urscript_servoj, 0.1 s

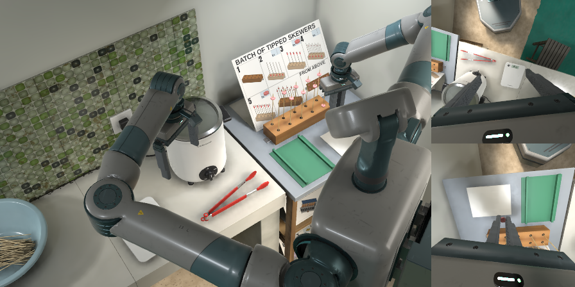R joints 6 98 -43 101 91 -52 46, 364 -668 140, 1 0 -100, 62 79 1, 15. L joints 97 11 -84 92 -82 97 -98, 577 -38 411, 0 0 -100, 0 100 0, 128. Torso joints 813. Base. Camera -92 690 1518, 41 -54 -74, -85 -53 -8
servoj([0.1117, 1.7073, -0.7586, 1.7673, 1.5870, -0.9009, 0.7972]) # right
rq_move(226) # right
servoj([1.7011, 0.1946, -1.4702, 1.6054, -1.4391, 1.6914, -1.7162]) # left
rq_move(0) # left
set_torso([0.813])
set_base([0.000, 0.000, 0.0000])

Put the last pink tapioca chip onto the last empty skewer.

servoj([0.1918, 1.6118, -0.5786, 1.7957, 1.5177, -1.1656, 1.0348]) # right
rq_move(235) # right
set_base([0.000, 0.000, -0.0002])
